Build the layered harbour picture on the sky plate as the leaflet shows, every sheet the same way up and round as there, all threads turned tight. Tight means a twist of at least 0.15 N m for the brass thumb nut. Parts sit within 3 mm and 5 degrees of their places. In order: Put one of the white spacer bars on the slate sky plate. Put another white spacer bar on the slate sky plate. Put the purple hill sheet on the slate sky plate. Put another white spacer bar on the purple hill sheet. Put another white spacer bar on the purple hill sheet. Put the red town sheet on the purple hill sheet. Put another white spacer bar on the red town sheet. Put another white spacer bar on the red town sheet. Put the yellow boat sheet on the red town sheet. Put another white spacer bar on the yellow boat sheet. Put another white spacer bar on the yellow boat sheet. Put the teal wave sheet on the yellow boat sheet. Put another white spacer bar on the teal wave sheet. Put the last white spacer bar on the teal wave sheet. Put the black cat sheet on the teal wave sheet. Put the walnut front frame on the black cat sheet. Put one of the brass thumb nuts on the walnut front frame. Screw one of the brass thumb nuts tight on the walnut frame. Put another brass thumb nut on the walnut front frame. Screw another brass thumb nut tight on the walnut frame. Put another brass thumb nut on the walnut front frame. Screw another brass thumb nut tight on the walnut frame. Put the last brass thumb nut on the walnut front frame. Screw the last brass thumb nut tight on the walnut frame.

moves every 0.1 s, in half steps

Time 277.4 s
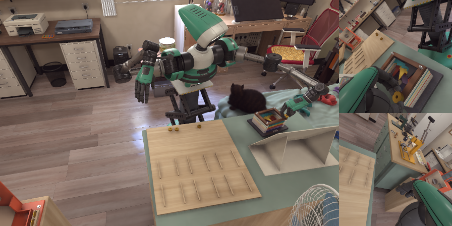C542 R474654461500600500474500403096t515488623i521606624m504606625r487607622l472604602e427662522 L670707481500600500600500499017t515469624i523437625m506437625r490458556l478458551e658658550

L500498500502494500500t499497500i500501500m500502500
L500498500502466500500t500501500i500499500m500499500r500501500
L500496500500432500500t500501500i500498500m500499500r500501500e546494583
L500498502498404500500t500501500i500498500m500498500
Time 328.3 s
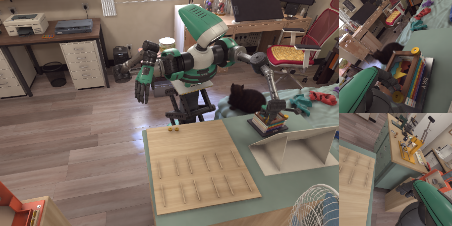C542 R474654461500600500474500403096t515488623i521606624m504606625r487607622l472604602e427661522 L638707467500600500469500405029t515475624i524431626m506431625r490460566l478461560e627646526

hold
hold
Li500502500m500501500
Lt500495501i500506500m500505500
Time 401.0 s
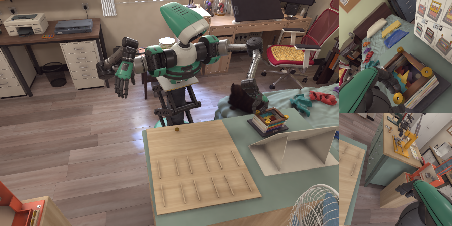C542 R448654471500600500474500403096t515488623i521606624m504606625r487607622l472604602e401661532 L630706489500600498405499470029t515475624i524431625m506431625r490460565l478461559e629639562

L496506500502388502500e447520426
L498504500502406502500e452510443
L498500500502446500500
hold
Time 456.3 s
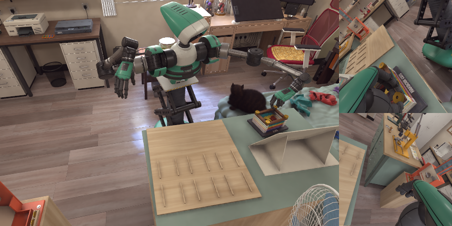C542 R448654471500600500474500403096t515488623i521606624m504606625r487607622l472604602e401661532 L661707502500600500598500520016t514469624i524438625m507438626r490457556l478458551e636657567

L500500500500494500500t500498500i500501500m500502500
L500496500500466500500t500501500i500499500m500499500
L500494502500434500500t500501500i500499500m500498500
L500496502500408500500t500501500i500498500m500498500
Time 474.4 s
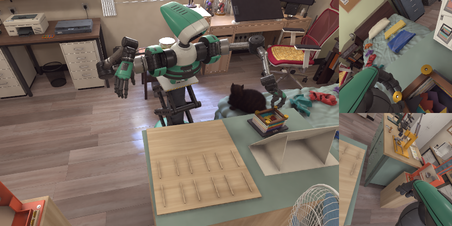C542 R448654471500600500474500403096t515488623i521606624m504606625r487607622l472604602e401661532 L661707501500600500402500481017t517469624i524437625m506436625r490460559l479460553e639642580

Lt498489497r500499498
Ll500499499
L502500502500514500500t499483494i499508497m500508497r500499499
L502500502500546500500t499482494e511500541
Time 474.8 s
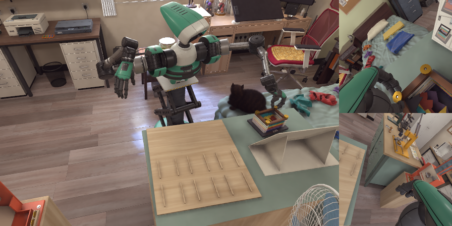C542 R448654471500600500474500403096t515488623i521606624m504606625r487607622l472604602e401661532 L661707501500600500401500485016t516468624i524437625m506436624r490459557l478459552e639642581

L502500504500574500500t499479493i498509497m499510496r499499499l500500499
L500502504500590500500t500477491i498510497m499511495r499499499
L502500504500594500500t500476490m499512495
L502500504500588500500i498511496
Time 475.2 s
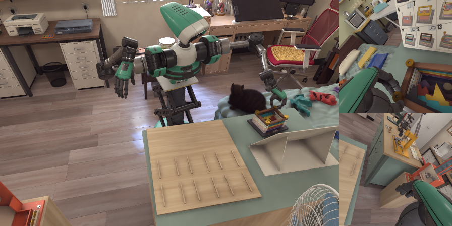C542 R448654471500600500474500403096t515488623i521606624m504606625r487607622l472604602e401661532 L661707501500600501410500543015t516467624i524437625m506437624r490458556l478458551e643646597

L502500504500576500500t500477491r500499500
L502500502498560500500
L502500502498550500500
L504500502500548502500
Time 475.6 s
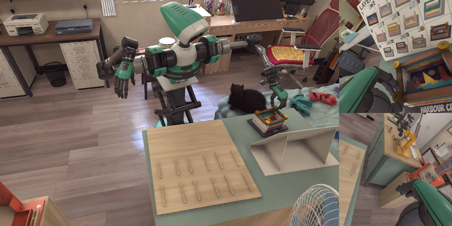C542 R448654471500600500474500403096t515488623i521606624m504606625r487607622l472604602e401661532 L661707502501600500438500579015t516467624i523437625m505437624r490457556l478458551e644650606

L504500502500546502500
L504500502500546500500
L502500502500546500500t499477491
L502500502500546500500
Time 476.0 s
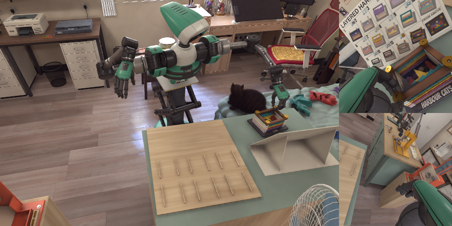C542 R448654471500600500474500403096t515488623i521606624m504606625r487607622l472604602e401661532 L661707502501600500468500595015t516467624i523437625m505436624r490457556l478458551e644652608

L502500502500546502500
L504500502500546502500
L502500500500546500500
L502500500500548500500t498477491i499511497
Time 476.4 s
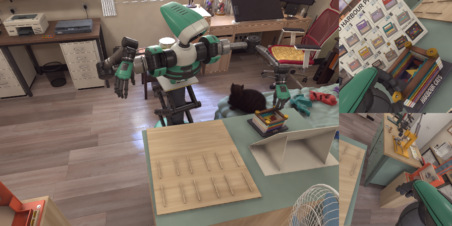C542 R448654471500600500474500403096t515488623i521606624m504606625r487607622l472604602e401661532 L661707502500600500500500600015t516467624i523437625m505437624r490457556l478458551e644653607

L502500500500548500500e500496478
L502500500500546502500t497480492i499510497m501511495
L502500500500546502500t497478491i498511496m500513494
L502500498500546500500
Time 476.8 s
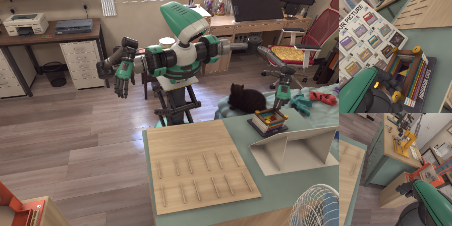C542 R448654471500600500474500403096t515488623i521606624m504606625r487607622l472604602e401661532 L661707502500600500529500596015t516467624i524437625m506437624r490457556l478458551e644653602

L502500498500538500500m500512495
L502498500500522500500t496477491i499511497
L500498500
hold
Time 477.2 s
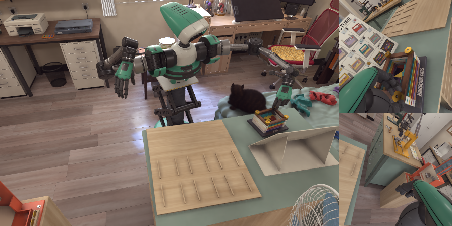C542 R448654471500600500474500403096t515488623i521606624m504606625r487607622l472604602e401661532 L661707502500600500549500587015t517467624i524437625m506437624r490457556l478458551e644653597

hold
L500500500500516500500t494477491
L500500498500532500500
L500500498500538500500
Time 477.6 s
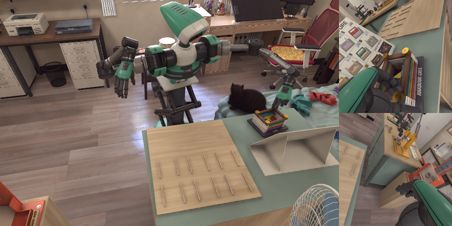C542 R448654471500600500474500403096t515488623i521606624m504606625r487607622l472604602e401661532 L662707502500600500558500582015t517467624i525438625m506437624r490457556l478458551e644654594

L500498498500536500500e493496462
L500498498500524500500
Lt493477491i498510497
hold
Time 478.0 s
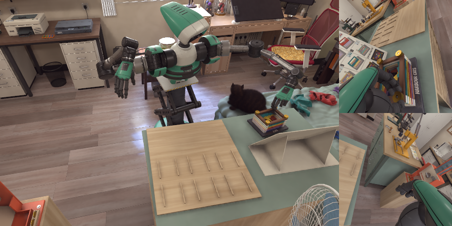C542 R448654471500600500474500403096t515488623i521606624m504606625r487607622l472604602e401661532 L662707502500600500570500571015t518468624i524438625m506438624r490457556l478458551e643653589

L500500500500502500500
Lt492476490
hold
Lt496483494i499508498m500508497
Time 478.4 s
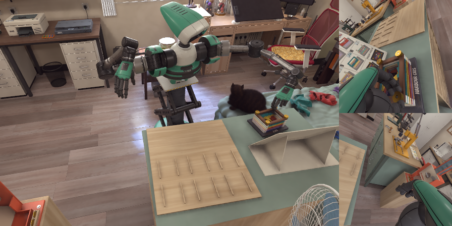C542 R448654471500600500474500403096t515488623i521606624m504606625r487607622l472604602e401661532 L661707502500600500571500571015t517468624i524438625m506438624r490457556l478458551e643653589

L500498498t498494498i500503499m500503499
Lt500501500i500499500m500499500
Li500498500
Lt499501500i500498500m500498500
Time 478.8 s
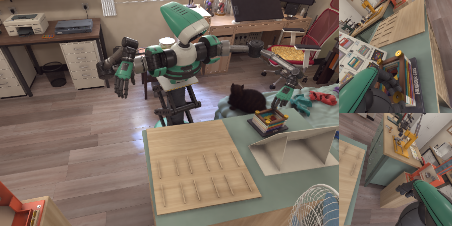C542 R448654471500600500474500403096t515488623i521606624m504606625r487607622l472604602e401661532 L661707501500600500571500571019t519470624i525436626m506436624r490457556l478458551e643653589

Lt499502500i500497500m500497500
Lt498504500i500495500m500495500r500501501l500501501
Lt497505500i499496500r500500503
Lm500498501r500502506l500501504
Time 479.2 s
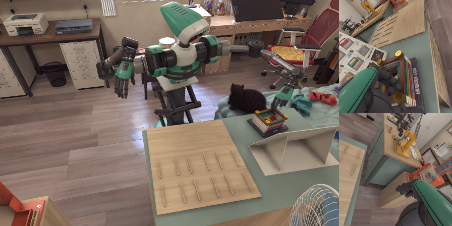C542 R448654471500600500474500403096t515488623i521606624m504606625r487607622l472604602e401661532 L661707501500600500571500570028t516475624i524431625m506432624r490458558l478459552e643653589

Lt498502500r500501504l501501503
Lr500503504l501501506
L500498502r500502503
L500496502r500501503
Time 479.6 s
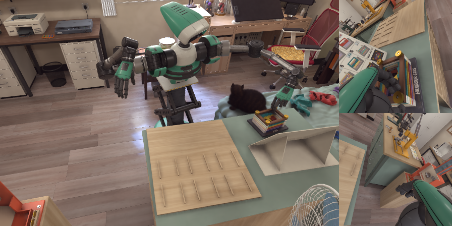C542 R448654471500600500474500403096t515488623i521606624m504606625r487607622l472604602e401661532 L662707501500600500571500570029t515476624i524431625m506431625r490461564l478461558e643653589

L500486500l500500502
L496474500r500500502
L482456501r500499502
L466440500m500499500
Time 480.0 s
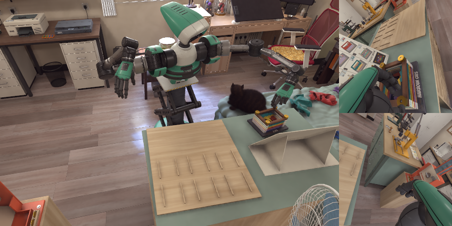C542 R448654471500600500474500403096t515488623i521606624m504606625r487607622l472604602e401661532 L659701501500600500571500570029t515476624i524431625m506432625r490460566l478461559e643652590

L440430500
L418428500e500472528
L406426499
L408428499500500500500
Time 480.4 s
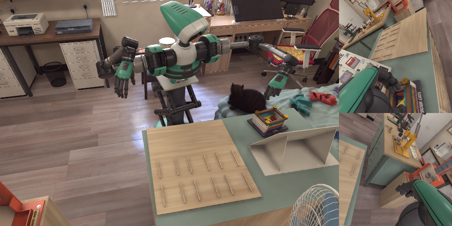C542 R448654471500600500474500403096t515488623i521606624m504606625r487607622l472604602e401660533 L642685501500600500571500570030t515476624i524431625m506431625r490459566l478461559e643646595

L418440500
L434448499
L454462499
L472476500
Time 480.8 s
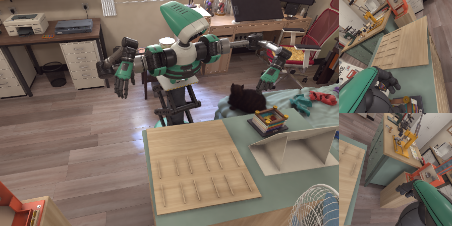C542 R448654471500600500474500403096t515488623i521606624m504606625r487607622l472604602e401661533 L630676501500600500571500570030t515476624i524431625m506431625r490459566l478461559e642644596

L486488499
hold
L500500500
hold
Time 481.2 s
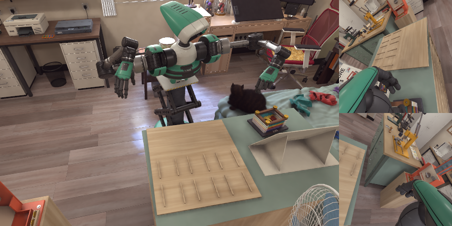C542 R448654471500600500474500403096t515488623i521606624m504606625r487607622l472604602e401661533 L629675500500600500571500570030t515476624i524431625m506431625r490459566l478461559e642643596

hold
hold
hold
hold
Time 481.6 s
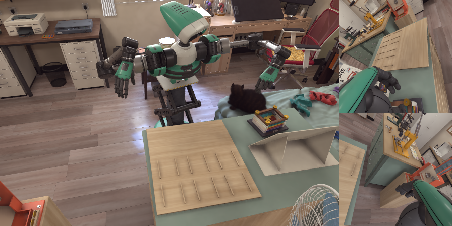C542 R448654471500600500474500403096t515488623i521606624m504606625r487607622l472604602e401661533 L629675500500600500571500570030t515476624i524431625m506431625r490459566l478461559e642643596

hold
hold
hold
hold
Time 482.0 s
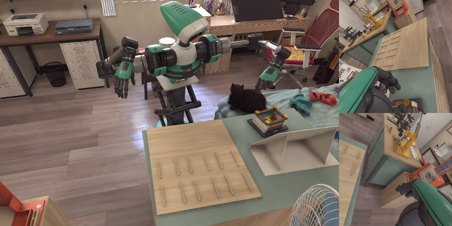C542 R448654471500600500474500403096t515488623i521606624m504606625r487607622l472604602e401661533 L629675500500600500571500570030t515476624i524431625m506431625r490459566l478461559e642643596

done
